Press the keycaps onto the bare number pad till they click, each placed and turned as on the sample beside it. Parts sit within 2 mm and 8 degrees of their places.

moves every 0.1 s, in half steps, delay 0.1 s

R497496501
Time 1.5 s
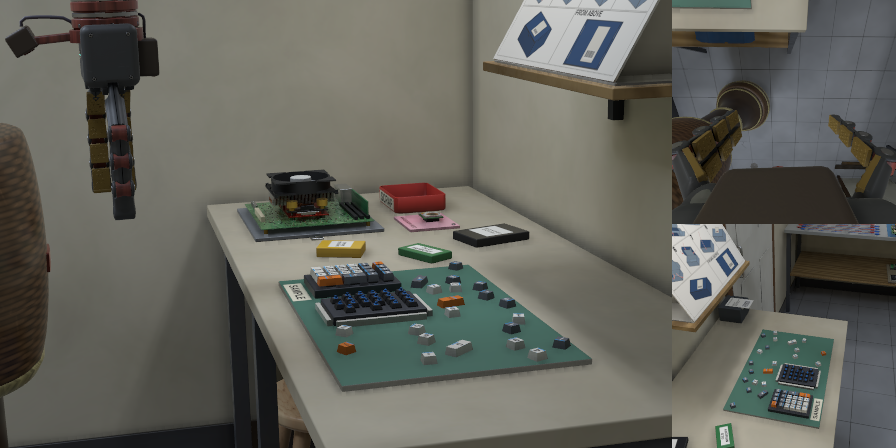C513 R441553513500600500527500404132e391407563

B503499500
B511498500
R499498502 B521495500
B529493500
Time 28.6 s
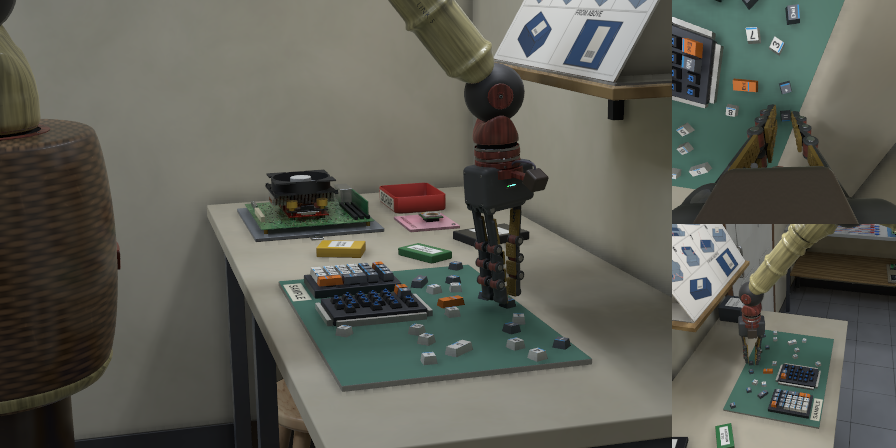C513 R554610623506600502583494556024e476465614

R498504499
hold
hold
hold
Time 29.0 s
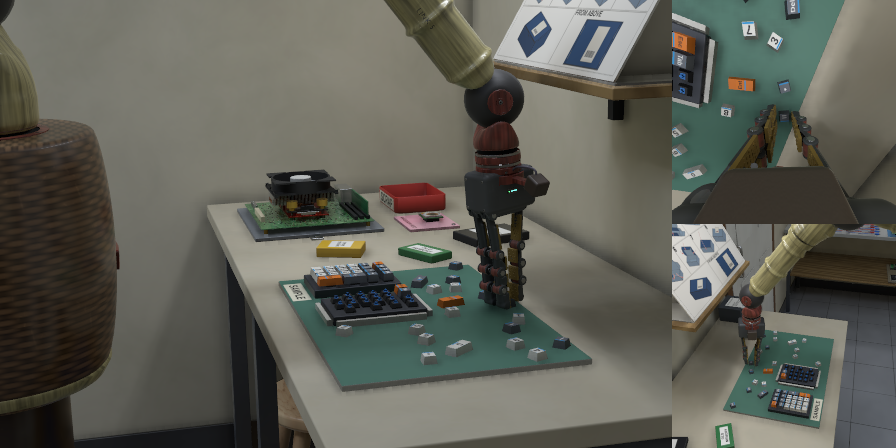C513 R555611623507600502583493556024e477466614

hold
hold
hold
R497496501
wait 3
R498496499500498500489
hold
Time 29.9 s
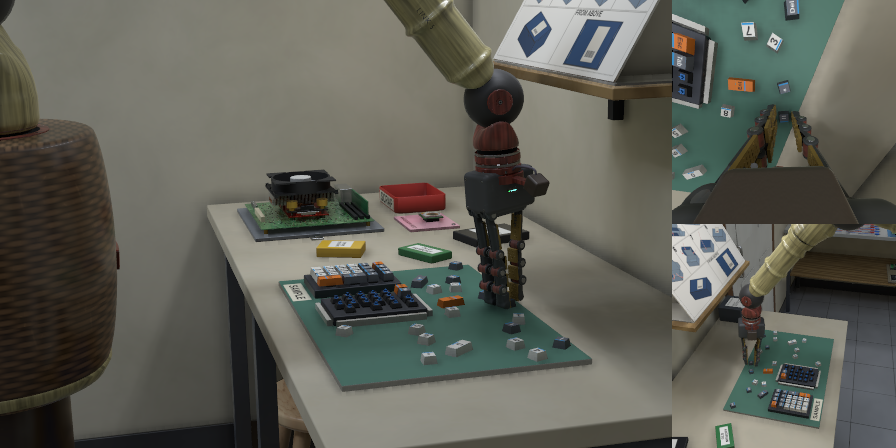C513 R555611623507600502583493556024e476466614

hold
hold
hold
hold
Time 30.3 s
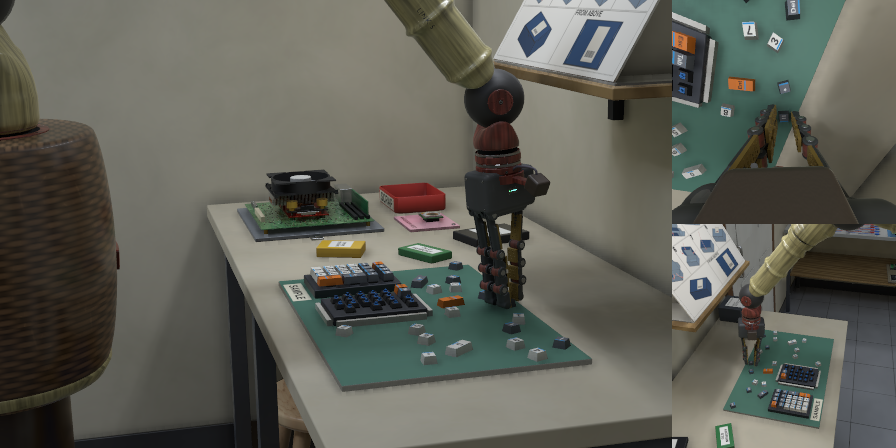C513 R555611623507600502582493557018e477466614

hold
hold
R494490500500502500500
R492478499500506500500
R477466499500518500500
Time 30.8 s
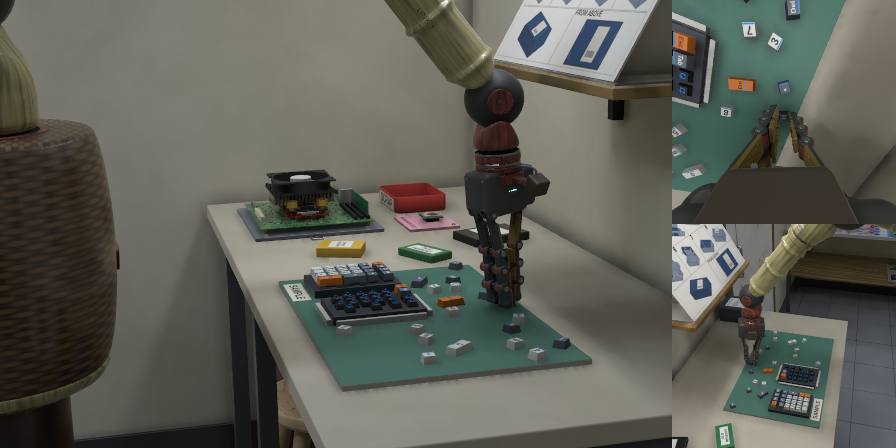C513 R554610623507600502583494556015e476464614

R459456497502538501500
R436456495503562503500
R424464493505582504500
R415480494504598506500
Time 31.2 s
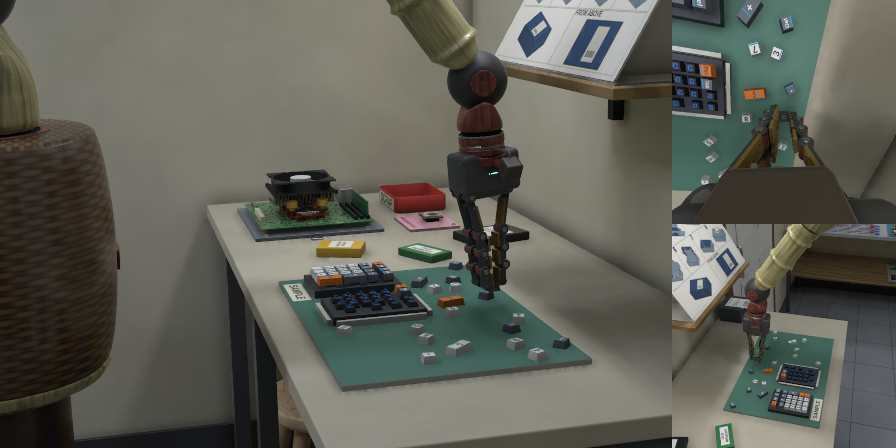C513 R545602623506600501596494526015e470452614

R415492494504610506500
R420498494504616506500
R428498494504618506500
R441496495502612505500
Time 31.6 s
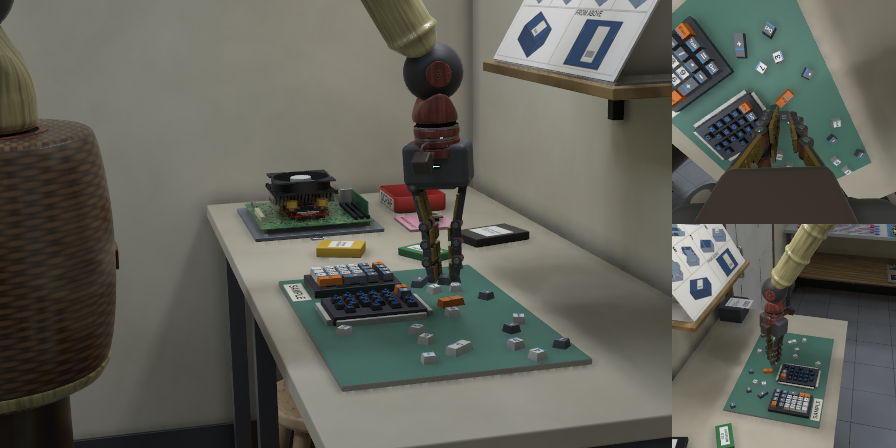C513 R528601621504600500587497451015e465445614

R453498497502604507500
R467500497501588504500
R480504497501568504500
R488504498501544503500
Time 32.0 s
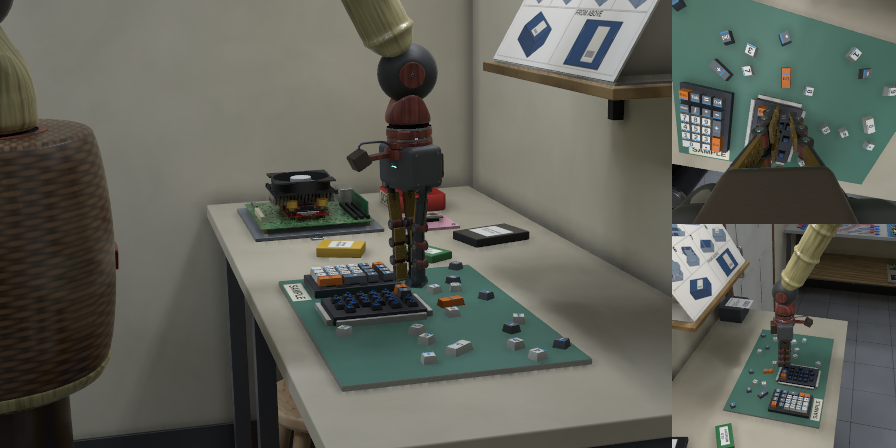C513 R520601621501600500542499409015e463443614

R492504497501522503500
hold
hold
hold
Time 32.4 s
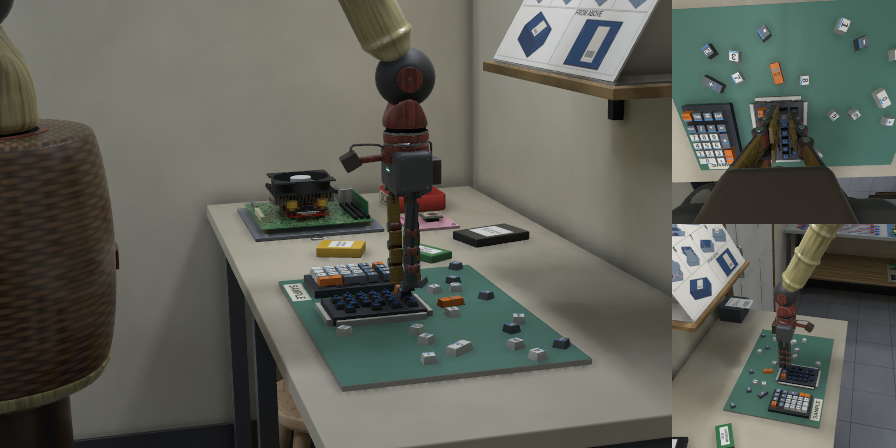C513 R519602620499600500522500402015e463444614

R498498499
hold
Re513502506
hold
hold
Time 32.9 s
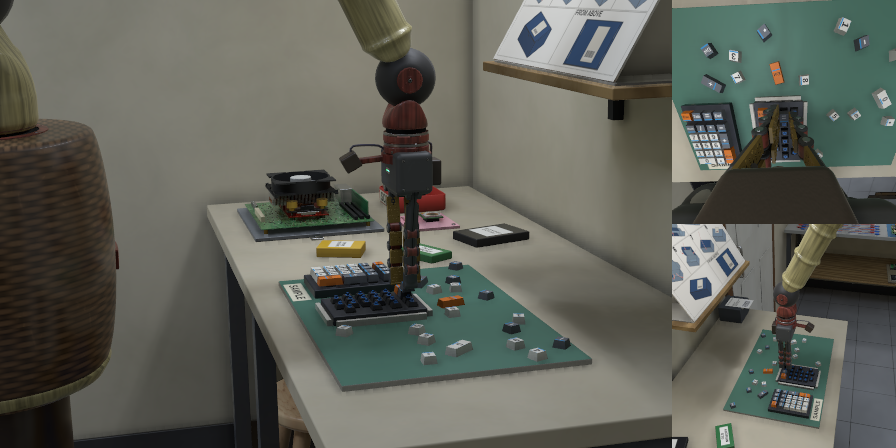C513 R519603620499600500522500402015e464444614

hold
R498498499
R500502500
R500506500499502497500
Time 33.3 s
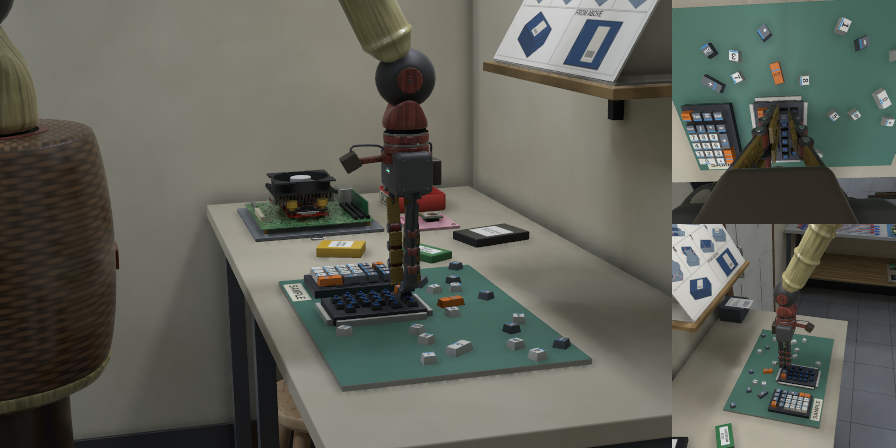C513 R519603620499600500522500403015e464444614

R497508501
R496508501500500500500
R498506499
hold
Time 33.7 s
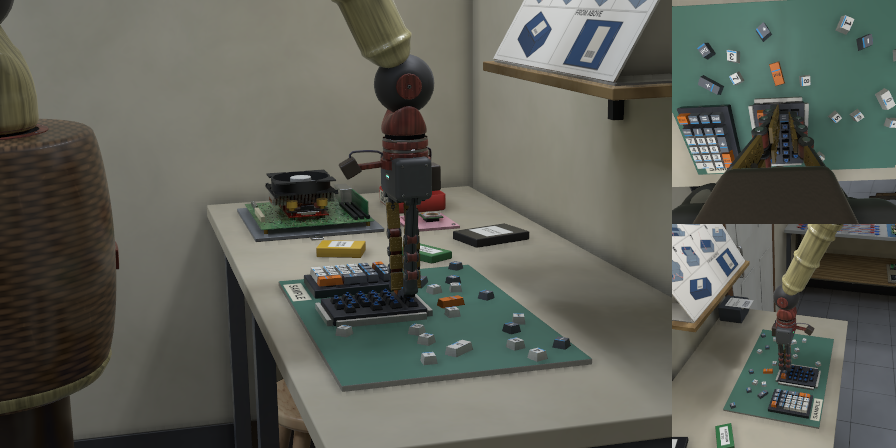C513 R519605621500600500522500402015e465446614

hold
hold
R498498499500500500505
hold
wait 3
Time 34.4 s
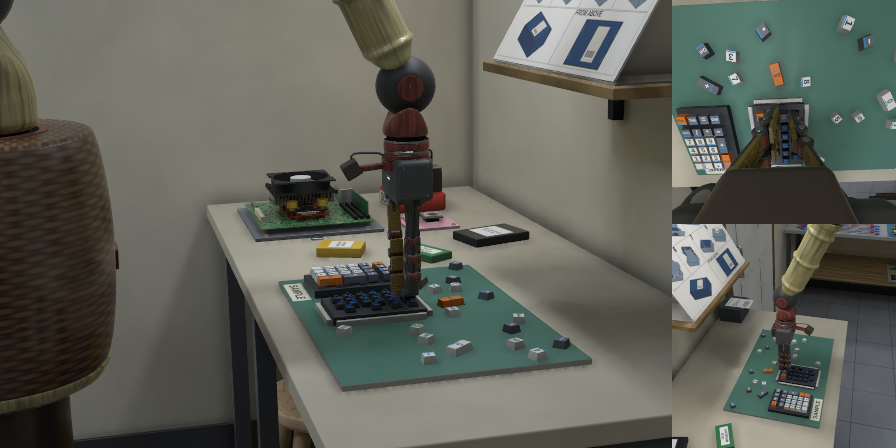C513 R519605621500600500522500402015e465446614

hold
R497496501
R497492501
R497490501
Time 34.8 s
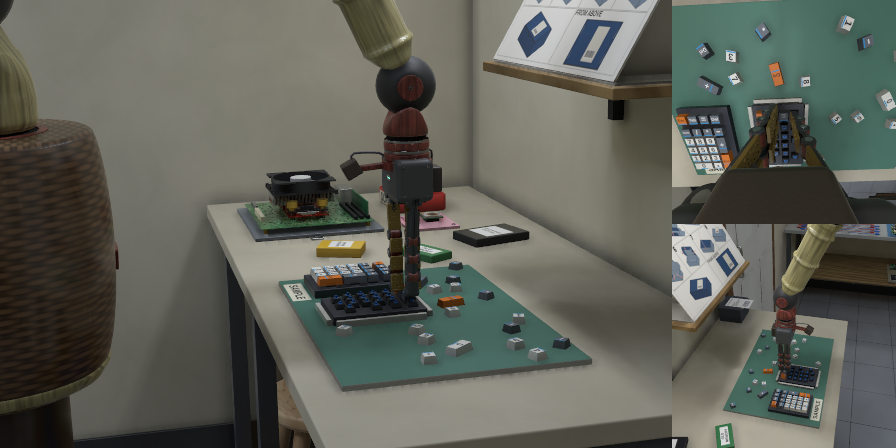C513 R519605621500600500522500402020e465446614

hold
hold
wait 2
R499496497500500500480
hold
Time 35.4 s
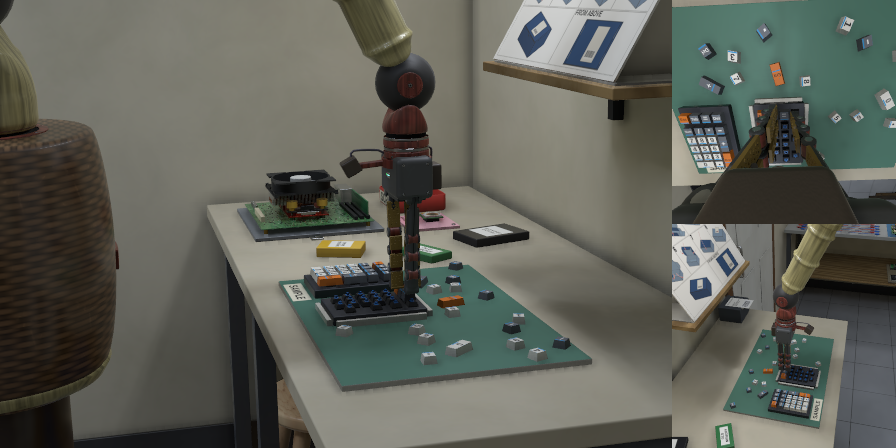C513 R519604621500600500522500402020e465445614

R498496499
hold
hold
hold
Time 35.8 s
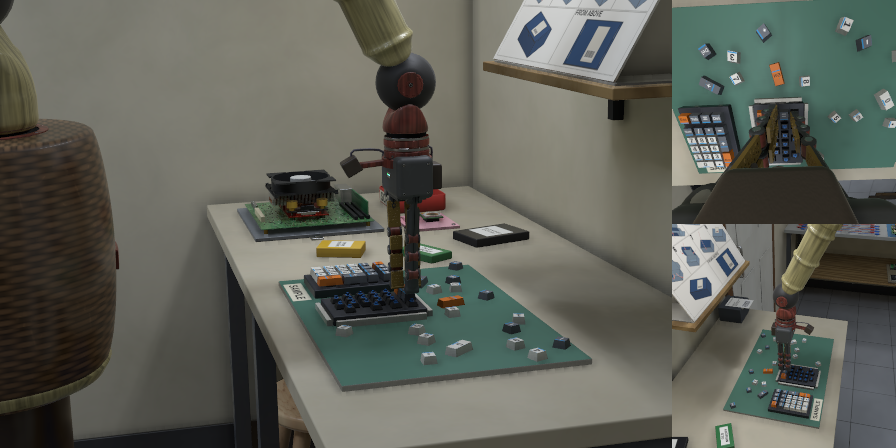C513 R519604621500600500522500402019e465445614

hold
hold
hold
hold
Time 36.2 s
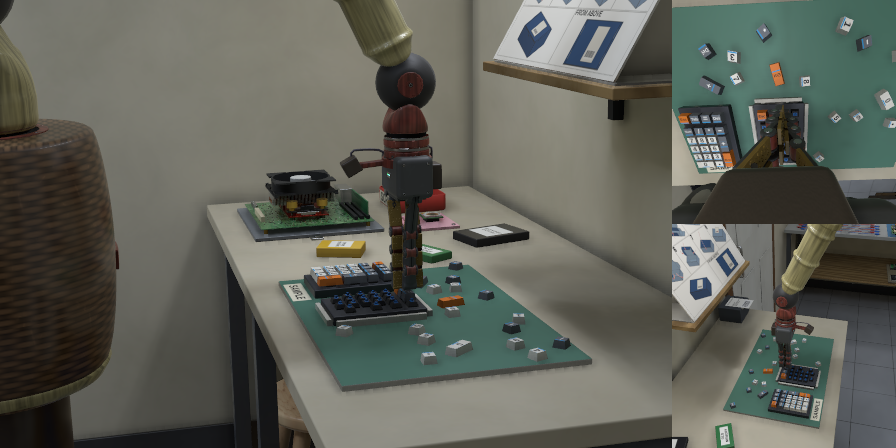C513 R519604621500600500522500402000e465445614

R498500499
R496504499
R496512499
R498518499
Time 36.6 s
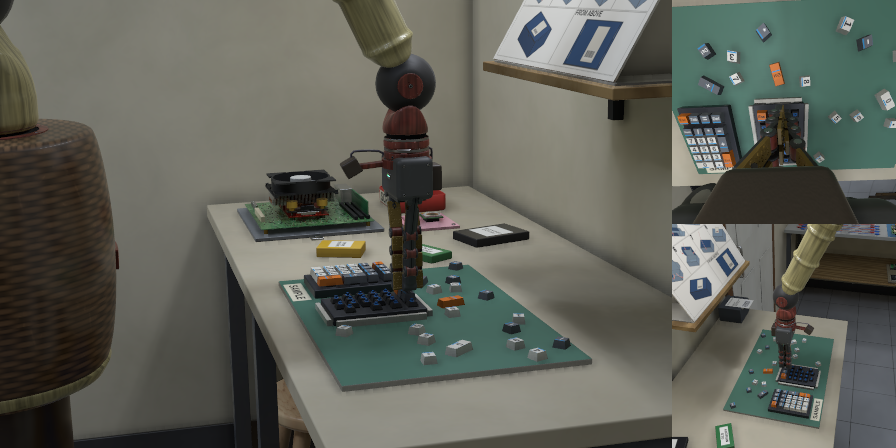C513 R519605621500600500522500402000e465446614

R498518499
R498522499
R498524499
R498526499
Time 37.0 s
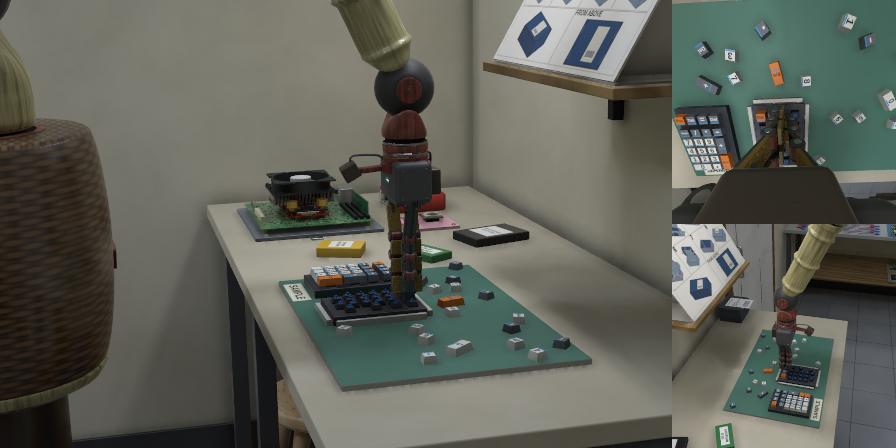C513 R519606621500600500522500402000e466447614

hold
hold
R498514499501500498518
R498500499
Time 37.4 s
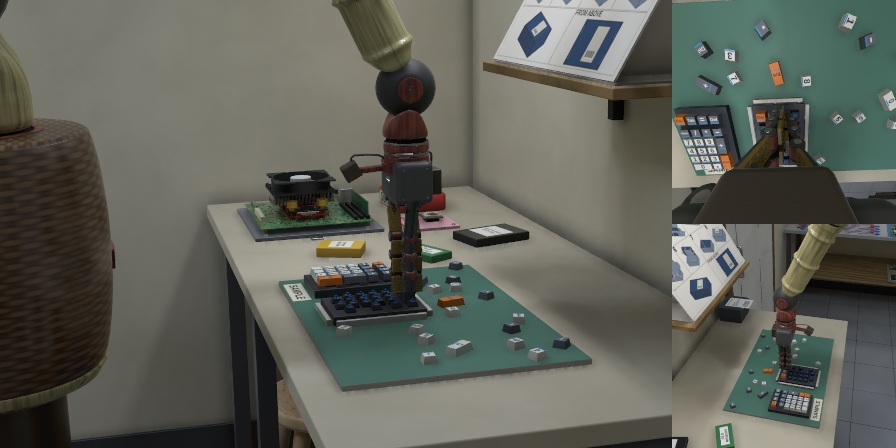C513 R519606621499600500522500402000e466448614

R498486499
R501472503501504498500
R509470522501518498500
R522480548500536500500
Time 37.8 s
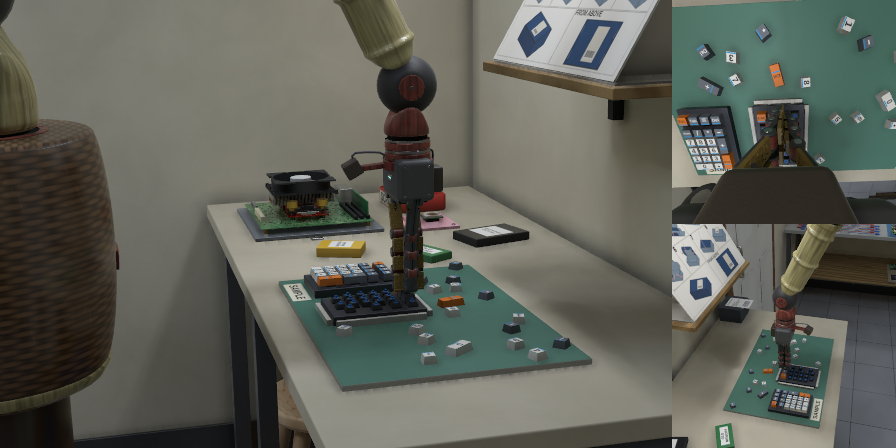C513 R520604621500600500521500402000e465445614

R540492581500562500500
R558498604500586500500
R562502610500600500500
R555508599501600498500
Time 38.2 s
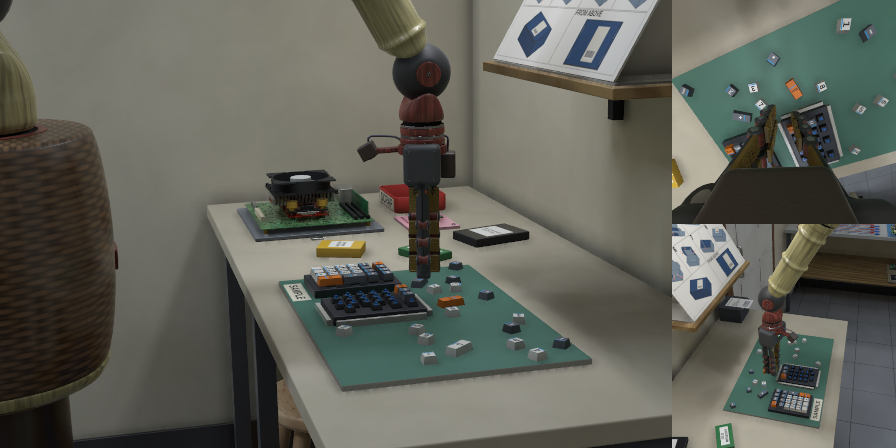C513 R527602636500600500481500402024e466448623

R541514577501588498500
R529520556501570498500
R517524531503540499500
R508524513503516499500
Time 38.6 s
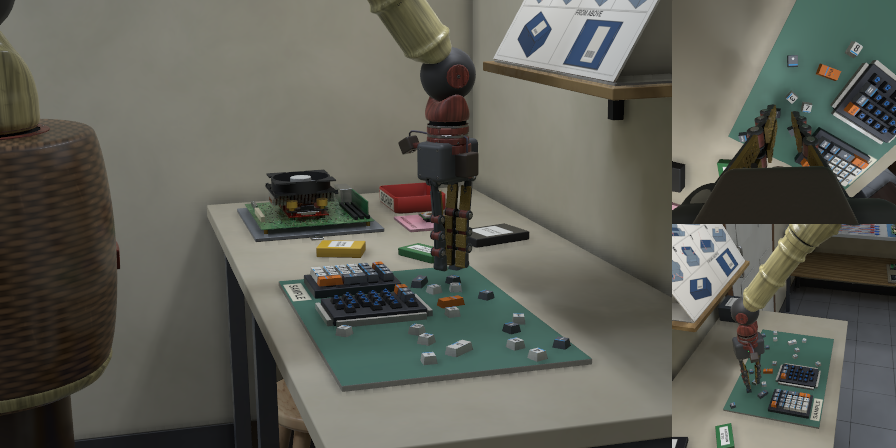C513 R537606653499600499427499432024e470458633

R501518503
R500512500
R499504497501500498500
R497500497
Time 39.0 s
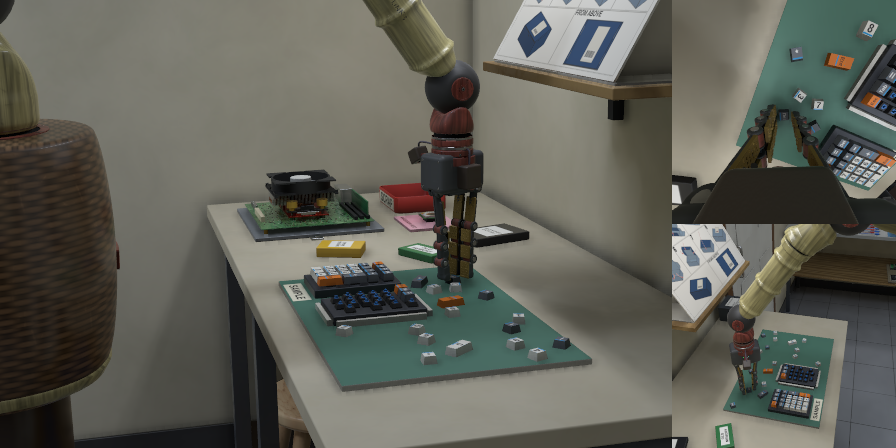C513 R538610655500600500422499437024e471462634

hold
hold
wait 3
R499496496
hold
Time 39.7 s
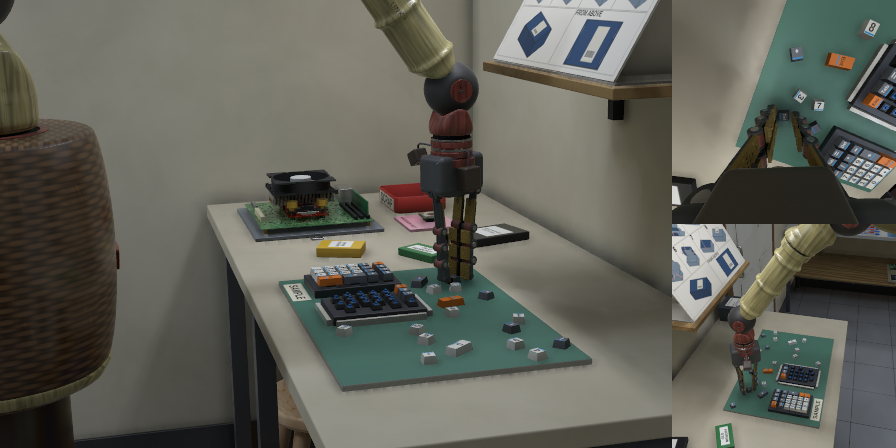C513 R538611655500600500422500437024e471462634

hold
hold
R499498497500500500489
hold
R499496496
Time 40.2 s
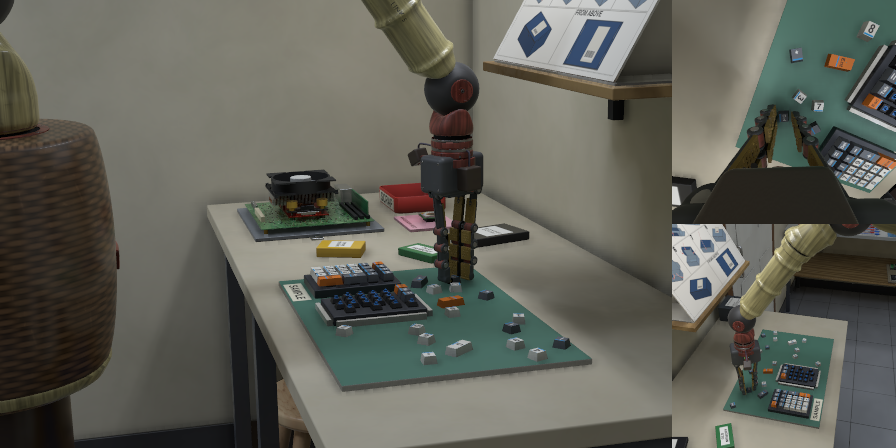C513 R538611655500600499422500437024e471463634

hold
R499496497
hold
hold
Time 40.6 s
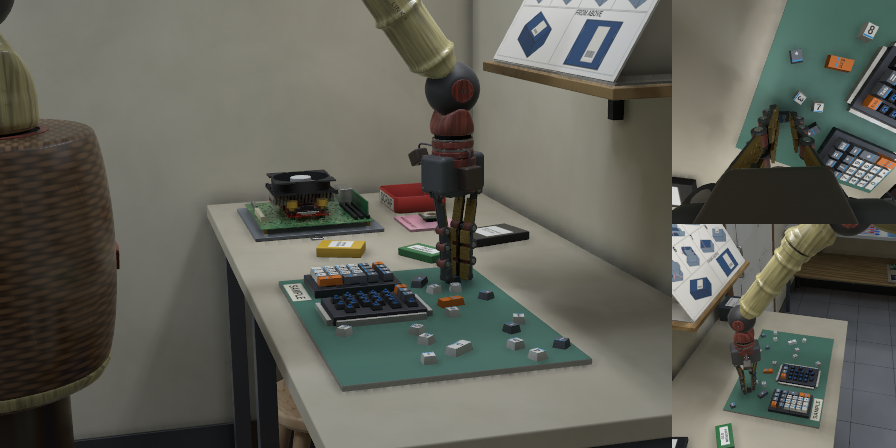C513 R539610655500600500422500437015e471463634

hold
R497492497
R496480494500496500500
R494466487500486500500
R488454475500470500500
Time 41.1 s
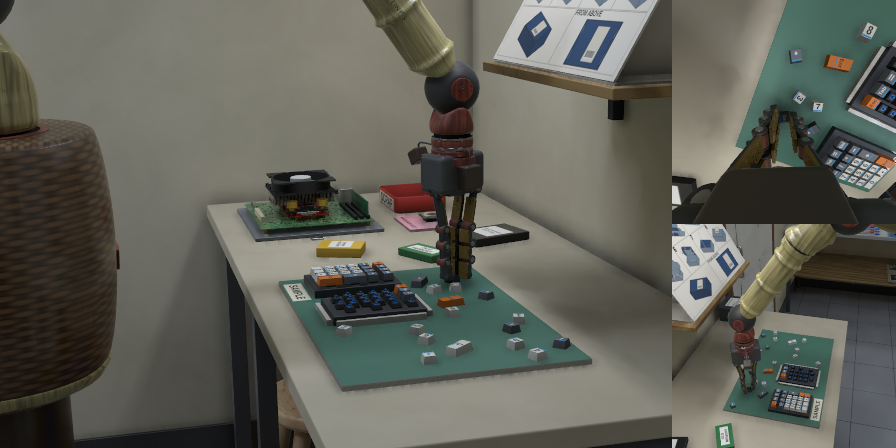C513 R538609654500600499424499435015e470460633

R482456460502452501500
R476466447502434501500
R472482440500418500500
R469492437500406500500
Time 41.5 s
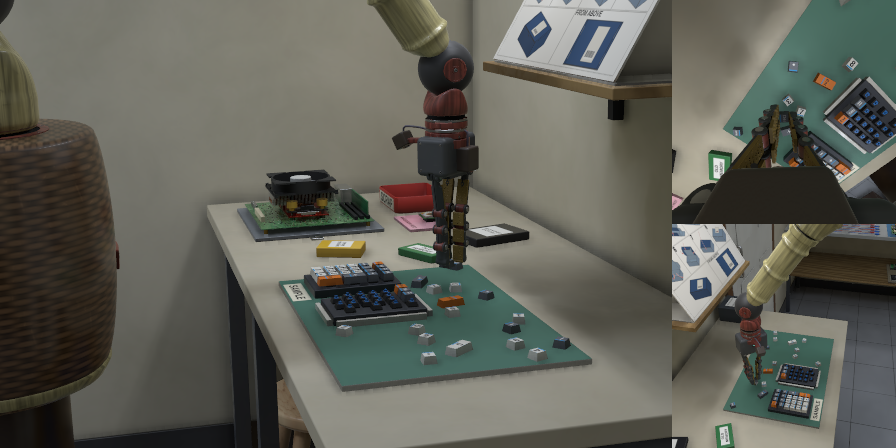C513 R534601646500600500453500412015e467451627

R468496434499396502500
R468496432499388502500
R468498434498382499500
R470496439498380499500
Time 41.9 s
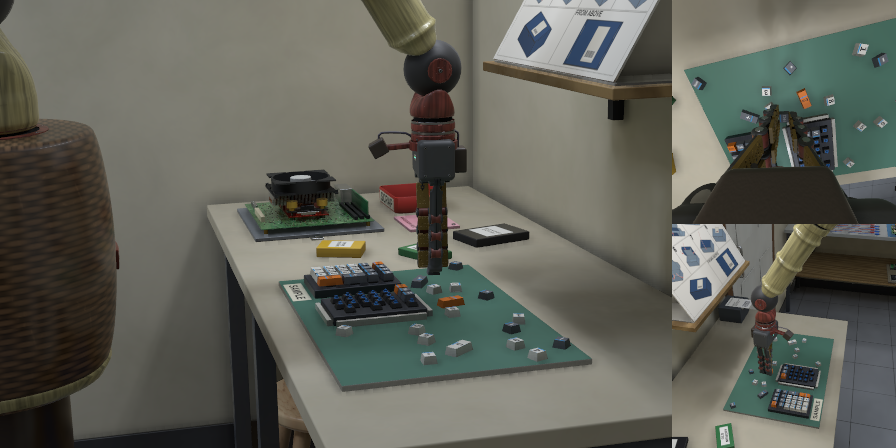C513 R529601635500600500515500401015e466448622

R472496446500382500500
R477496450500386500500
R479498457500392500500
R481498464498400499500
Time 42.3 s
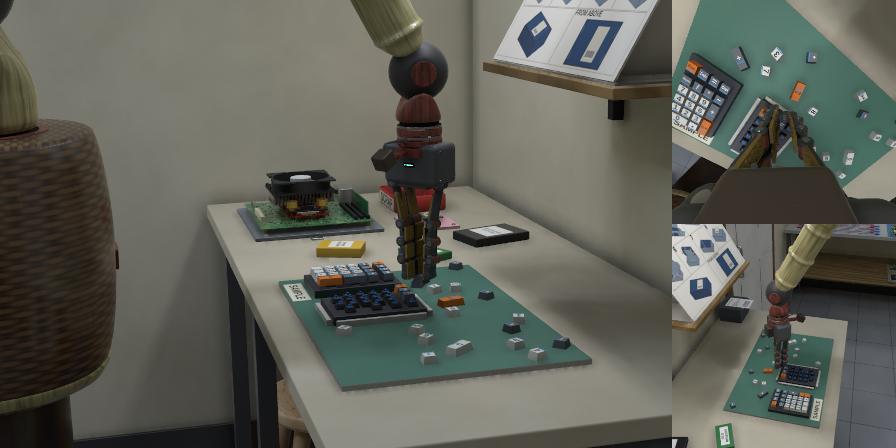C513 R524601623500600501583500445015e464445615

R484498473498412499500
R487496481498426499500
R492498487499446502500
R494502492499466502500
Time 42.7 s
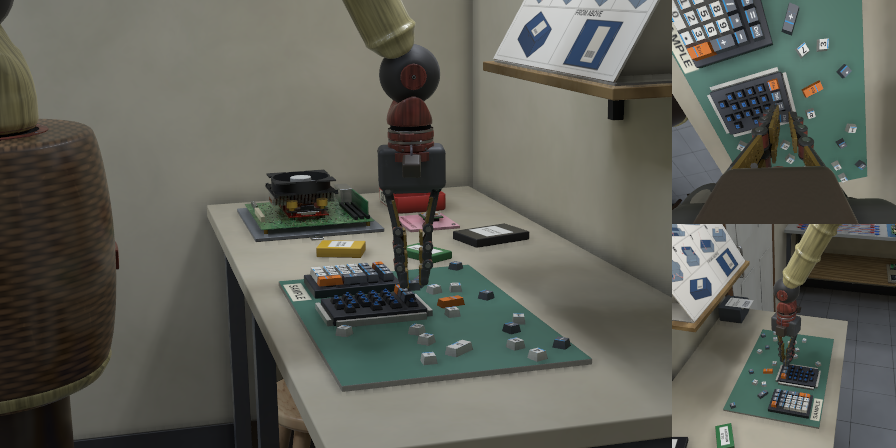C513 R520601617500600500600500510015e463444611

R498506495500482500500
R498504499
R498500499
hold
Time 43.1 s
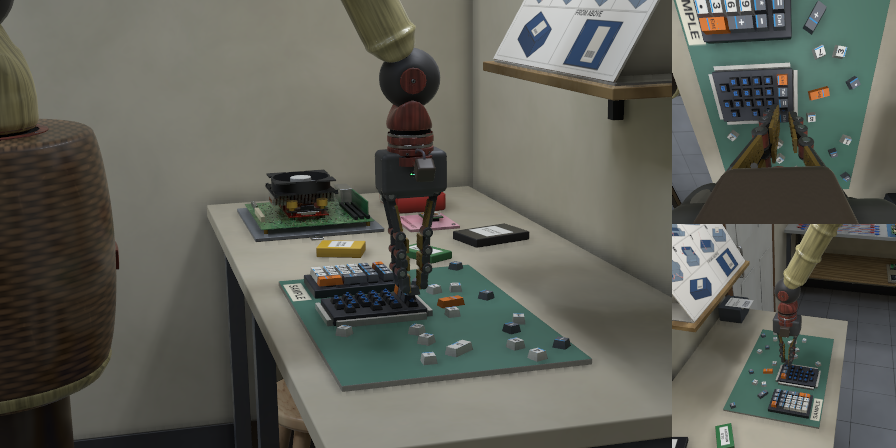C513 R520602616500600500598500521015e464444611

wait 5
R497498501
hold
hold
R497496501
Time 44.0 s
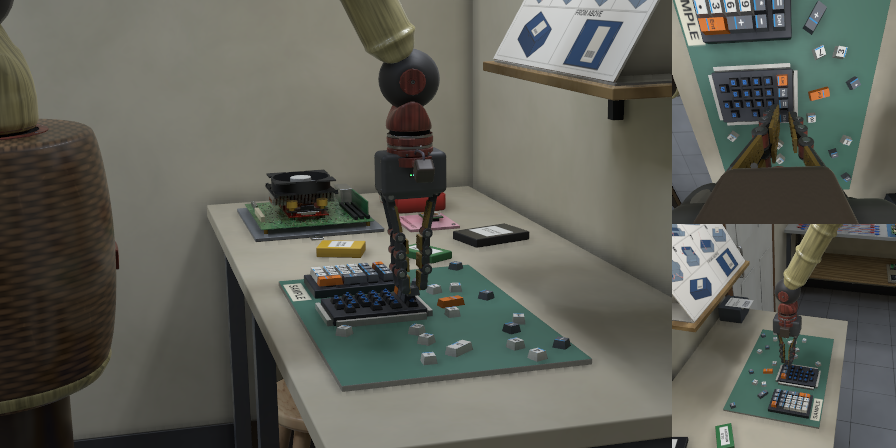C513 R520603616500600500598500521015e464445611

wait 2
R498500499
R497502501
R497506501
R499508502
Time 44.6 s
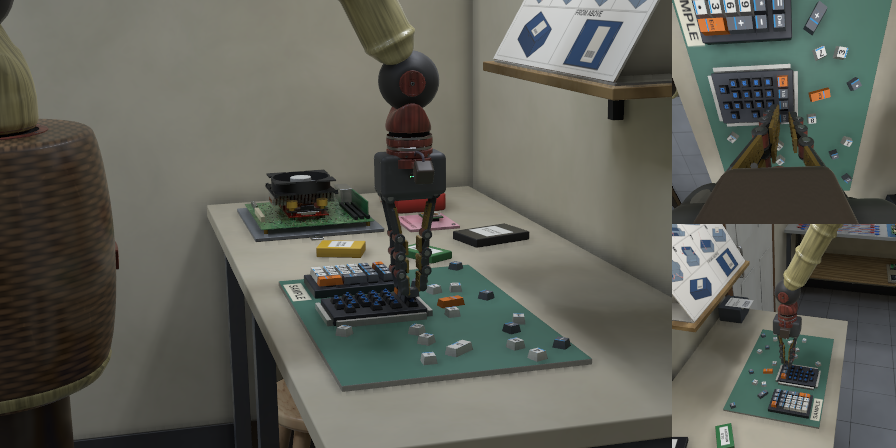C513 R520604616500600500598500521015e464445611

R498508499
R498504499
R496502499
hold
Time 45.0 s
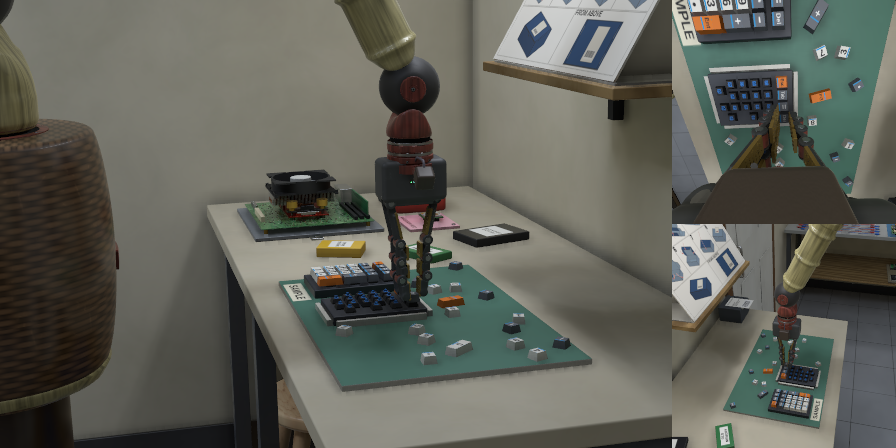C513 R520605616500600500598500521015e465446611

hold
hold
R498496499500498500505
hold
hold
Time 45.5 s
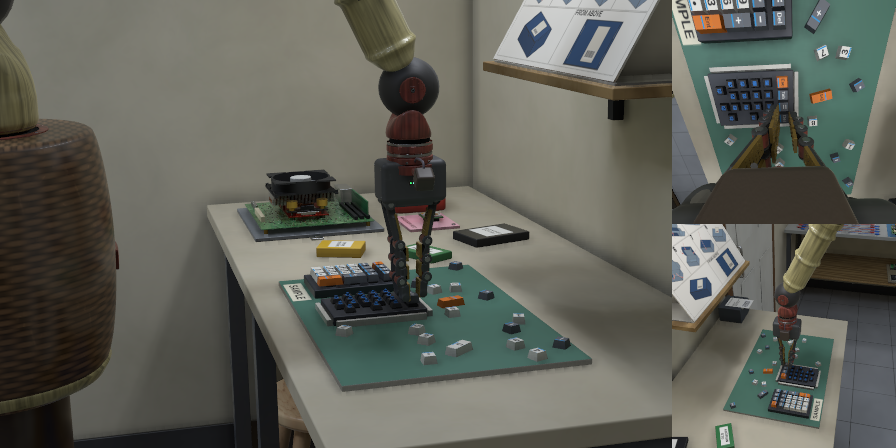C513 R520605616500600500598500522015e465447611

hold
hold
hold
hold
R498492499
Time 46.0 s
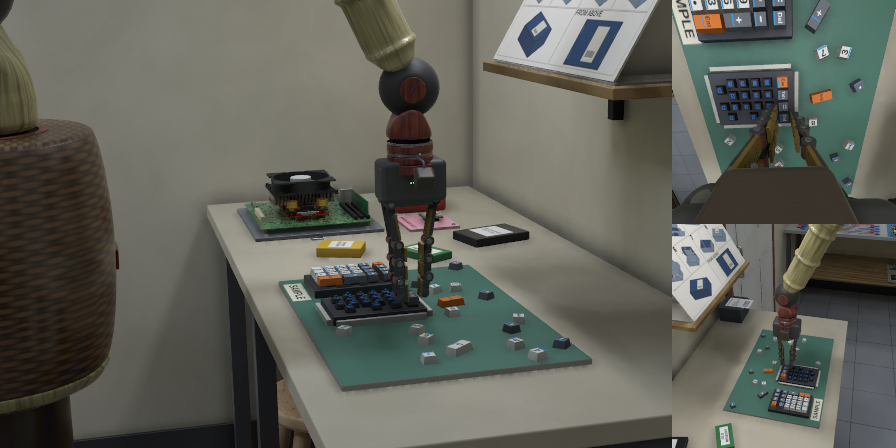C513 R520605616500600500598500522020e465447611

R498490499
R498490499
hold
hold
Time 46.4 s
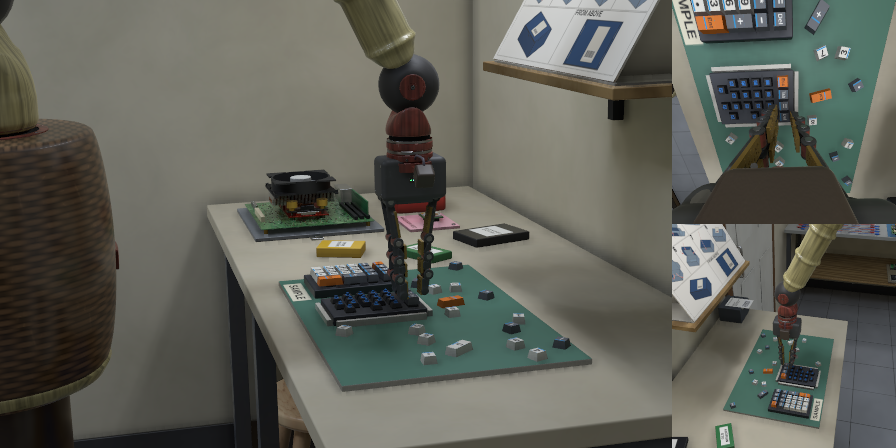C513 R520604616500600500598500522020e465446611

hold
R497496501500500500480
hold
R498496499
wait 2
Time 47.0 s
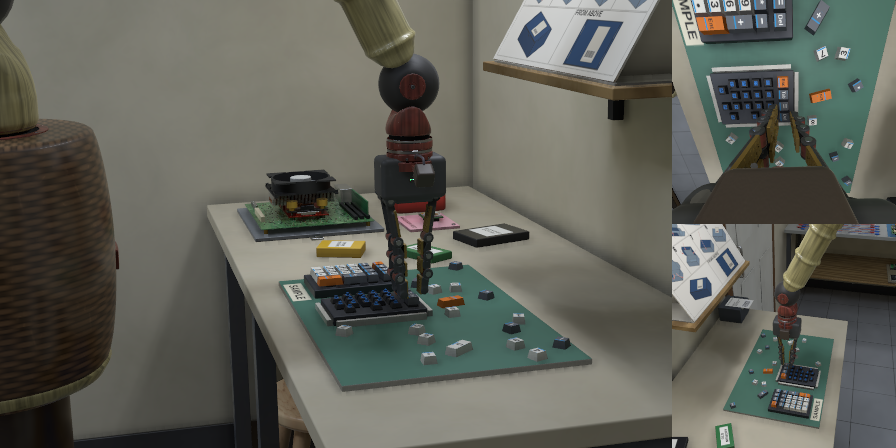C513 R520604616500600500598500522017e465446611

hold
hold
hold
R498500499
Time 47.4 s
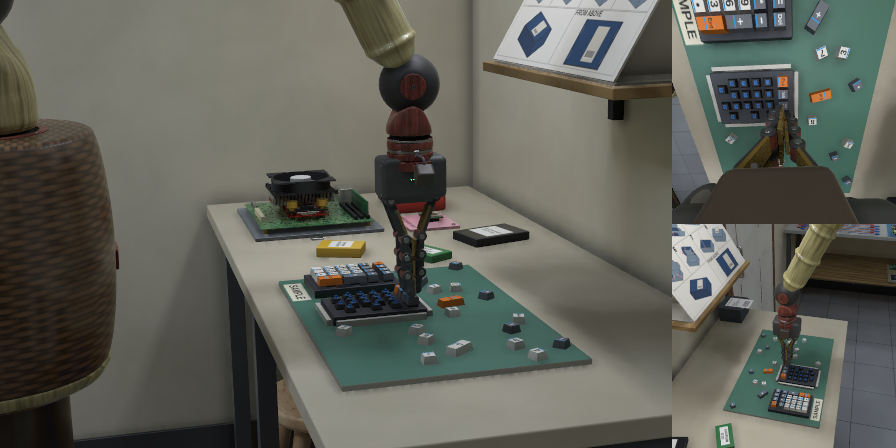C513 R520604616500600500598500522000e465446611

R498506499
R498512499
R498518499
R496518499
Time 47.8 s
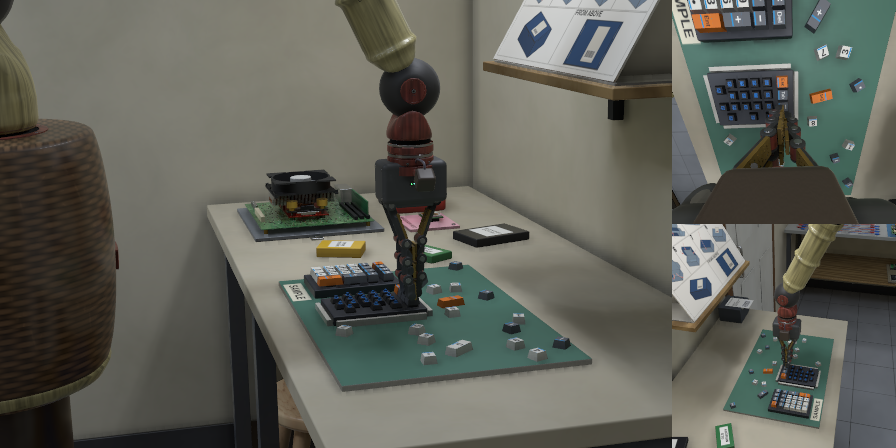C513 R520606616500600500598500522000e466447611

R498524499
R498526499
hold
hold
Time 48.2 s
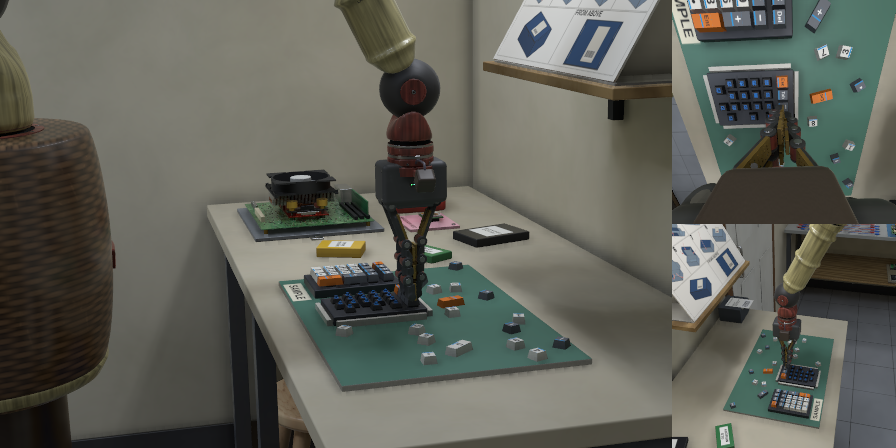C513 R520606616499600500598500522000e466448611

hold
R496514499499502497518
R496502499
R496486499
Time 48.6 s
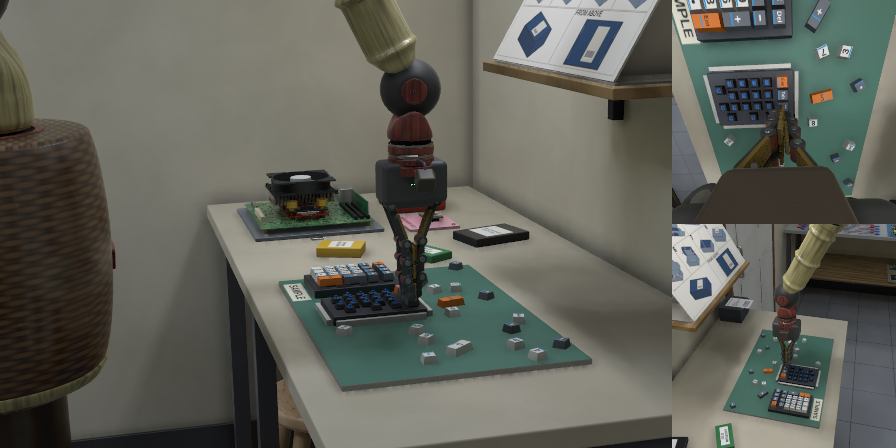C513 R520606616500600500598501522000e466448611

R497472501
R501472517501506498500
R509480543501514498500
R524492578501528498500
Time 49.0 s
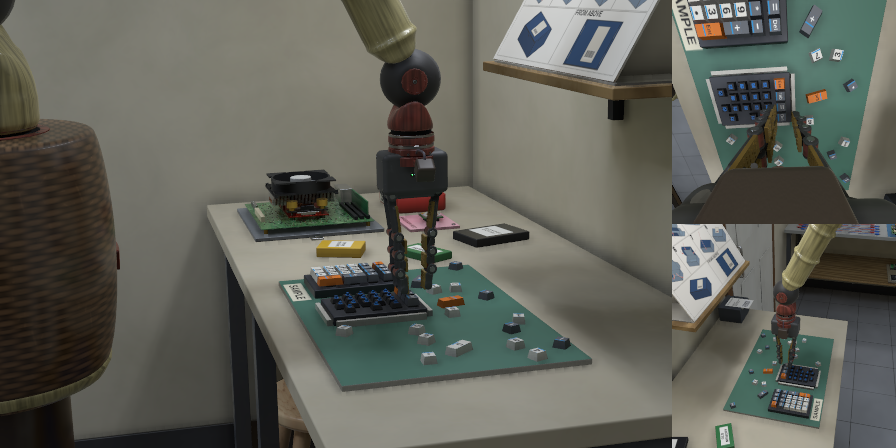C513 R521602620500600500599500517024e464445614

R539496604501538498500
R547498624501548498500
R546498632503554497500
R544496631503558497500
